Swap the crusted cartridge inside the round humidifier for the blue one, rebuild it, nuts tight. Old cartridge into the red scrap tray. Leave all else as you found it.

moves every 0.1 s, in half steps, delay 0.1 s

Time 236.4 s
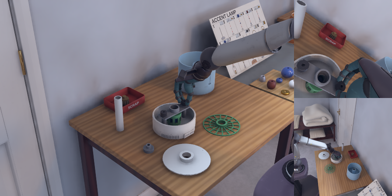C531 R531690564500600498451501587016t514530624i524561625m506562625r490543556l478542550e602593490

R501498503503604499500
R500498504503624499500
R500498504501640498500t504522493
R503498503501650498500
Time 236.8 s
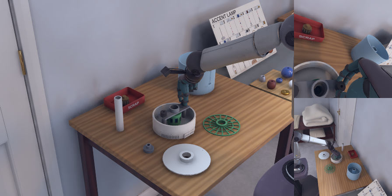C531 R531690564499600499506501600016t514530624i524560625m506562625r490543556l478542550e590595489

R503498503501652498500
R504498501501654498500
R504500501501654498500
R504500500498654499500
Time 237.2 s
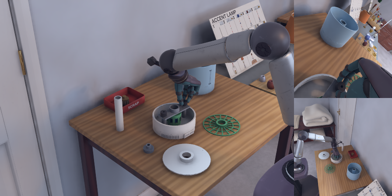C531 R531690565499600500570501571016t513529624i524559625m506562625r490543556l478542550e576602491

R504500500498652499500t506523492
R503500499496648500500t506521494i498493498m500492497
R503500499496616499500t502509498i499497499m500496499
R503498499496574500500t499499500i500500499m500501500
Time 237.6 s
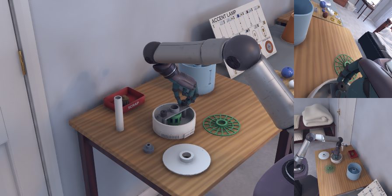C531 R531690565499600502599501487016t514530624i524560625m506562625r490543556l478542550e561616503

R503500499497536501500t499497500i500502500m500502500
R501500498497514501500t500495500i500504500m500504500
Rt501495500i500508501m500505500r500499502l500499501
Rt502497500r500498506l501498505
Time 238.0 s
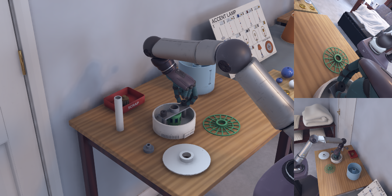C531 R531690565500600501593501464023t513526624i524563625m506566625r490543556l478542550e559618506

Rt502500500i500504500m500502500r500499505l500498504
Rr500499503l501499506
R503498499500486500500r500498504
R503498499500446500500l501499504e516476476
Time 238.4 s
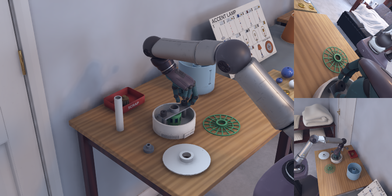C531 R531690565500600501593500464029t515524624i524568625m506569625r490541561l478540555e559618506

R501498498500400500500l500500502
R501498498500368500500r500500502l500500501
R501498498500352500500r500501501
R501498498501348498500r500501501
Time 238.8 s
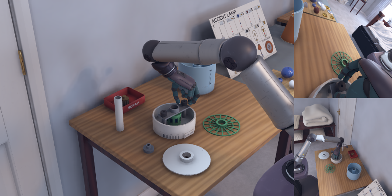C531 R531690565499600500599501513029t515525624i524569625m506569625r490539565l479539559e566610498

R501498498503346499500
R500498496503346499500
R500498496502346501500
R502498494502346501500
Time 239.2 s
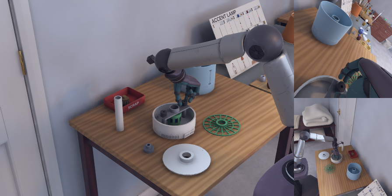C531 R531690565500600500558501582029t515525624i524569625m506569625r490540566l479539559e582599490

R503498497502352501500
R504496495502370501500
R503496497502388501500
R503496499502402501500
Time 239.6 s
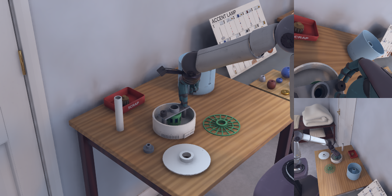C531 R531690564500600499492501600029t515525624i524569625m506569625r490540566l479539559e595594488

R504498501501412503500
R504496501501418503500
R504496501501422503500
R503496503503424503500
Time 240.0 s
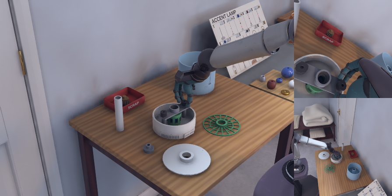C531 R531690564501600499444502583029t515525624i524569625m506569625r490540566l479539559e603593490

R503498503501420503500
R503498503501414503500
R502496501499408502500
R502496501499396502500e540528597
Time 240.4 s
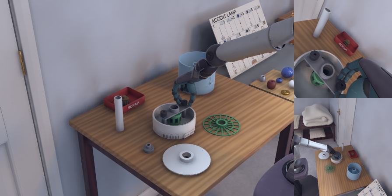C531 R531690564502600500411501546029t515525624i524569625m506569625r490540566l479539559e610594501

R502496501499378504500
R501496503499362504500
R503496503499352504500
R503496503499348502500
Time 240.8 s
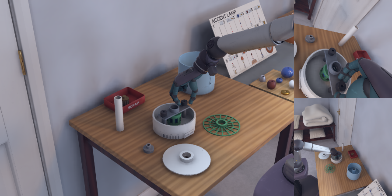C531 R531690564501600501401501483029t515525624i524569625m506569625r490540566l479539559e615601520

R506498502498348499500
R506500502498348499500
R504502501499348497500
R504502501499348497500
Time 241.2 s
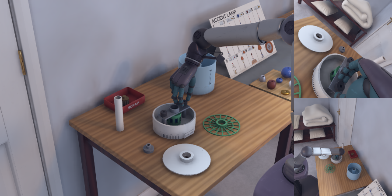C531 R531689564499600501438501422029t515525624i524569625m506569625r490540566l479539559e611612534

R502502501500350496500
R502500501500374496500t500505500i500495500m500495500
R500500500500416496500
Rt500505500i500495500m500495500
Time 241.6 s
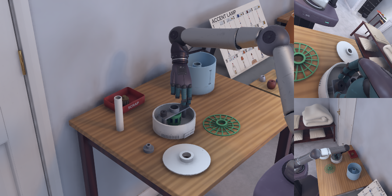C531 R531690565498600501519501402024t515527624i524566625m506566626r490540566l479539559e595625544

R503500499501484498500t500505500i500495500m500494500
R503500499501494498500t500499500i500495500m500500499
Rt500502499i500499500m500498499
R502500501t501510497i499497499m500495498r500500499l500500499
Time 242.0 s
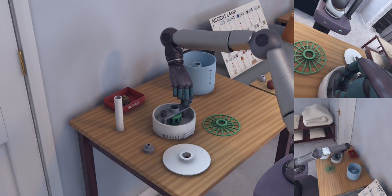C531 R531690564499600500531501405019t515529625i524562626m506564626r490540566l479539559e593626544

Rt502517495i498494497m500492497r500500497l500500497
R502498501500508500500m500492497l501500497
R503498499500546500500t501515496m500491497r500500497
R503498499500592500500t501514496r500500497l501501498
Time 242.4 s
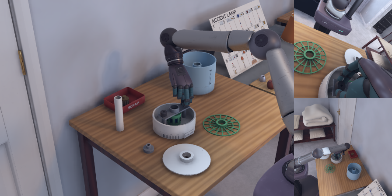C531 R531690565500600500530500405016t515531624i523562625m506564625r490540563l479539557e594626544

R503498499500628500500i499493498l500500498
R501498498499646502500t501515495r500500497l500500498
R501498498499652502500t501517495i499492498m499490496r500500497l500500498
R501498498499654502500t502519493i499491497m499489495l500501498
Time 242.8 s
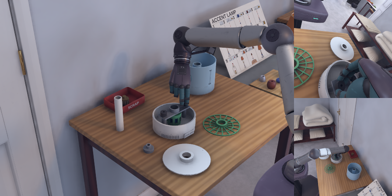C531 R531690564500600501466501406016t515531624i524562625m506563626r490540560l479540554e607616539

R500498500499654502500t502521493r500501498l500501498
R500498500499654502500t501514496i499494498m500492497l500501498
R500498500501654503500t501516495r499501499
R500498500501650503500t501518494i498493498m500491497r499501499l500501499
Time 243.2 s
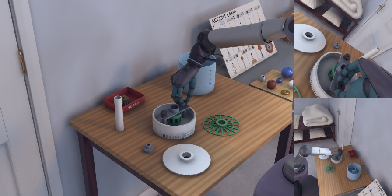C531 R531690564501600500407501462016t515531624i524561625m506563625r491541557l478541552e615602521

R500498500501636503500t502520493i498492498m500490496
R500500500501620503500t502521493r500501499
R502500501502606501500i498492497r500502499
R500498500502594501500
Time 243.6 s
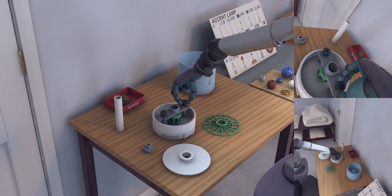C531 R531690564501600499406501534015t515531624i524561625m506563625r490542556l478542551e611594502

R499498502502586501500
R499498502502580501500
R499498502502578501500t502519494i499493498m499491497
R499498502502580501500t502520493i499492497m499490496
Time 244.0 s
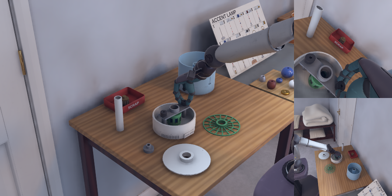C531 R531690564500600499432501573015t515531624i524561625m506563625r490543556l478542551e605593492

R499498502502584501500t502521493
R501498503502588501500
R501498503503600499500t503521493
R500498504503618499500
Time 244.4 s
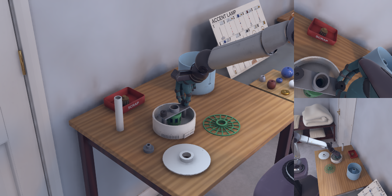C531 R531690564499600499471501596015t514531624i524561625m505563625r490543556l478542551e598593488

R500498504501636498500
R502498505501648498500
R503498503501654498500
R503498503501654498500
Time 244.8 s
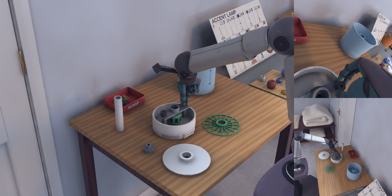C531 R531690564499600499541501591015t514531624i524560624m505562625r490543556l478542551e582599489

R504498501501654498500
R504498501498654499500
R504500501498652499500t505522492i498493498
R504500500498650499500
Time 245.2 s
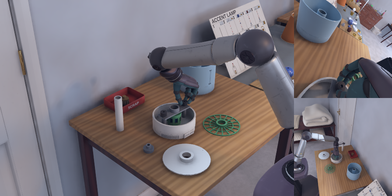C531 R531690565499600501595501531015t513531624i524560624m505562625r490543556l478542551e565610496

R504498500496624499500t503511497i499496499m500495498
R504498500496584499500t500499500i500499500m500499500
R504498501496544500500t500497500i500502500m500502500
Rt500496500i500504500m500504500
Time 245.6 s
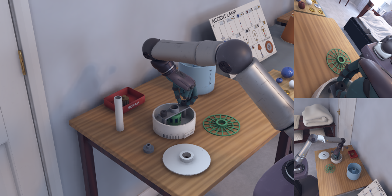C531 R531690565500600502596501471017t513530624i524561625m505563626r490543556l478542551e559618504

R500500500t501495500i500507500m500505500r500499502l500499501
R501500498t501497500m501504500r500497503l501497503
Rt502498500r500499505l500499504
Rr500499503l500499503
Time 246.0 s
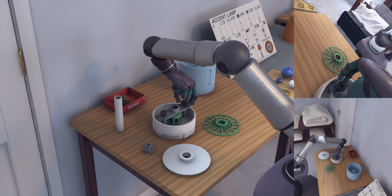C531 R531690565500600500593501464028t513525624i524567625m506569626r490541558l478540553e559619506

R503500499500492500500t501500500r500500502l500501504
R503500499500454500500r500499505l501499504
R503498499500408500500l501499504
R501498498500372500500r500500504
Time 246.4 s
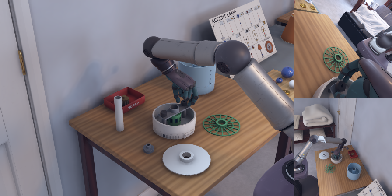C531 R531690565500600500597501474029t515525624i524568625m506569626r490540563l478539558e560617503

R501496498502354501500
R499498497503348499500r500500501e587420435
R499498497503346499500
R500498496503346499500
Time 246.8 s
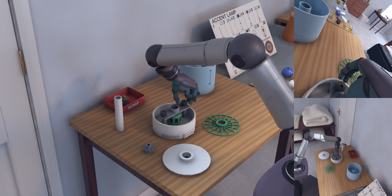C531 R531690565499600500588501548029t515525624i524568625m506569626r490540566l479539559e571605492

R500498496503346499500
R502498494502346501500
R503498497502350501500
R504498495502366501500
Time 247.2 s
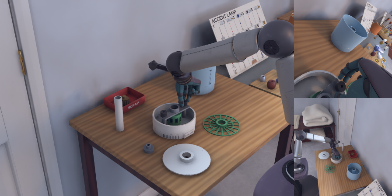C531 R531690565500600499534501594029t515525624i524568625m506569626r490540566l479539559e585597488

R503496497502384501500
R503496497502400501500
R503496499502410501500
R504496501501418503500
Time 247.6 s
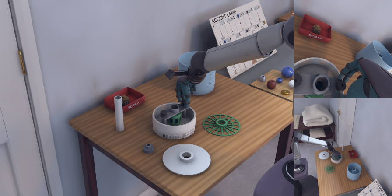C531 R531690564501600499467501594029t515525624i524568625m506569626r490540566l479539559e599593488

R503496503501422503500
R503496503501426503500
R503496503501424503500
R503496503501418503500
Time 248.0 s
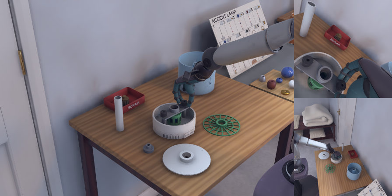C531 R531690564501600499430501571029t515525624i524568625m506569626r490540566l479539559e605593493

R502496501501410503500
R502496501500400504500
R500496500499384504500
R501496503499366504500
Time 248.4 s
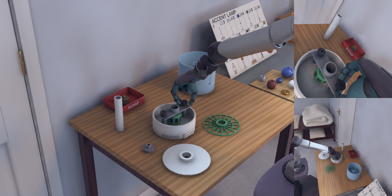C531 R531690564501600501403501525029t515525624i524568625m506569626r490540566l479539559e612596507

R501496503499354502500
R503498503499348502500
R506498502500348500500
R506500502498348499500
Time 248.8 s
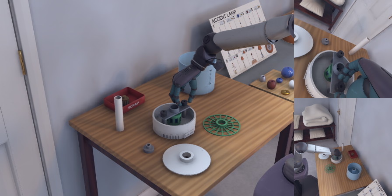C531 R531690564500600501413500450029t515525624i524568625m506569626r490540566l479539559e612606527

R506500502499348497500
R504502501499348497500
R502502501501350496500
R502502501501364496500t500505500i500496500m500495500
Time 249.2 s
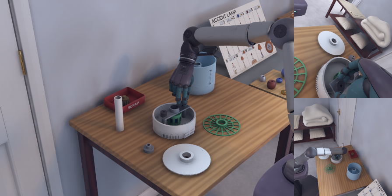C531 R531690564498600501478501402029t515525624i524568625m506569626r490540566l479539559e601620541

R502500501500402496500
R502500501500444496500i500496500m500494499
Rt500504500i500496500m500494500
Rt500499500i500496500m500499500
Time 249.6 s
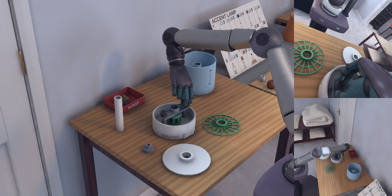C531 R531690565499600500530500404020t515529624i524564625m506564625r490540566l479539559e592625543

Rt500504499i499499500m500498499
Rt501513496i499496498m500495497r500500497l500501498
Rt502518494i498493497m500492496l501500497
Rt501514496i499494498m500493497r500500497l501500497
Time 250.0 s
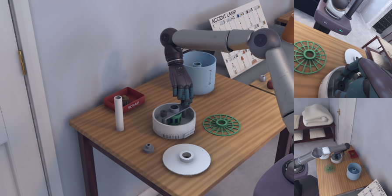C531 R531690565500600500531500405017t515531624i524563625m506563625r490540565l479539558e592625543

R503498499500530500500t502515495i499493498m500492497r500500497l501501497
R503498499500570500500r500500497l501500498
R503498497500608500500r500500497l500500498
R503498497499628502500t502517494i498492497m499491496r500500497l500500498
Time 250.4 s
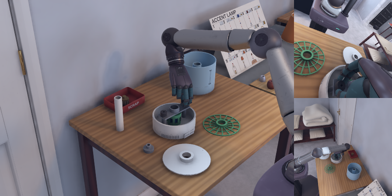C531 R531690565500600501512501401017t515531624i524563625m507563625r490540561l479540555e597622542

R503498497499636502500t502520493i498490497m499490496l500500498
R501498498499640502500t503522492i498489497m499489495r500501497l500501498
R501498498499640502500t503522492
R501498498499640502500l500501499
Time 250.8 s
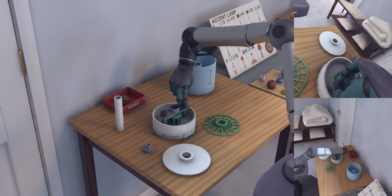C531 R531690564500600501452501412016t515531624i524562625m506562625r490540558l479540553e607614537

R501498498499640502500t502518494i499492497m500492497r499501499l500501499
R501498498499640502500t502516495i499493498m500493498
R500498500501640503500t502519494i498492497m500492497r500501499l500501499
R500500500502638501500t502522493i498491497m500490496r500502499
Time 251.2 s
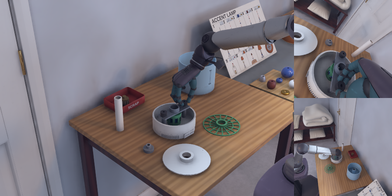C531 R531690564501600500402501479016t515531624i524562625m506562625r490542556l478541551e614599515

R500500500502626501500t502523491i498490496
R500498500502608501500
R500498500501594503500
R500498500501584503500
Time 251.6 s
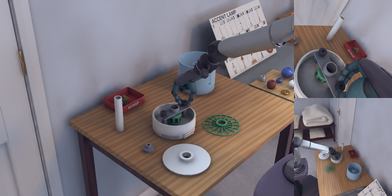C531 R531690564501600500408501539016t515531624i524562625m506562625r490543556l478542551e610594502

R500498500501580503500
R500498500502578501500
R500498500500576500500
R500498500500582500500
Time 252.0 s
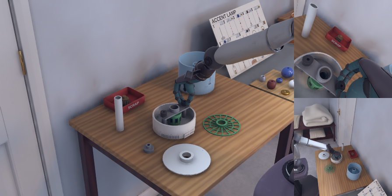C531 R531690564500600499438500579016t515531623i524562624m506562625r490543556l478542551e603593490

R499498502500590500500
R499498502503600499500
R501498503503612499500
R501498503503620499500
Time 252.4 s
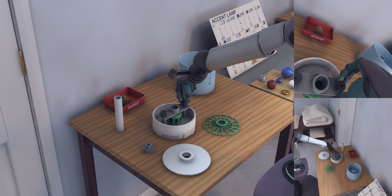C531 R531690564499600499475501597016t514531623i524562624m506562625r490543556l478542551e598593487

R501498503503608499500
R501498503501586498500
R502498501501566498500
R502498501498556499500t506523492i499491497m499489495
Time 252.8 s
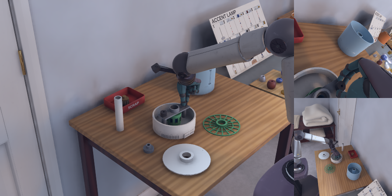C531 R531690564499600501536500593016t512531623i524562624m506562625r490543556l478542551e583598487

R504498501498552499500
R504498501498550499500
R504498501498540499500
R502498501500530500500
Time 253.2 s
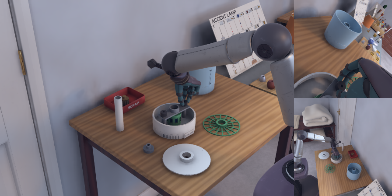C531 R531690564499600500561500580016t513531623i524561624m506562625r490543556l478542551e577601488

R502498501500522500500
R504498501500520500500
R504498501498518499500t508523492
R504498501498518499500
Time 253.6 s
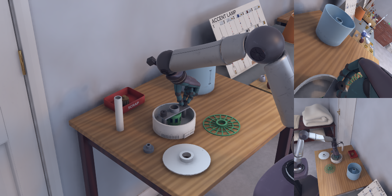C531 R531690564499600501570500571016t512531623i524561624m506563625r490543556l478542551e574603489

R504498501498518499500
R504498501500518500500
R502498501500518500500
R504498500500518500500t509524492
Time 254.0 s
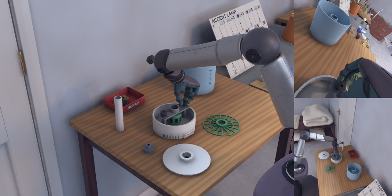C531 R531690565499600501577500564016t512531623i524561624m506563625r490543556l478542551e572604490

R504498500498518499500
R504498500498518499500
R504498501500518500500
R503498499500496500500
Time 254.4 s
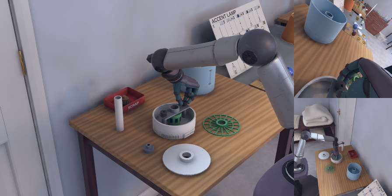C531 R531690564499600500582500557016t513531624i524561624m506563625r490543556l478542551e570605491

Rt510524491m499488494
hold
hold
hold
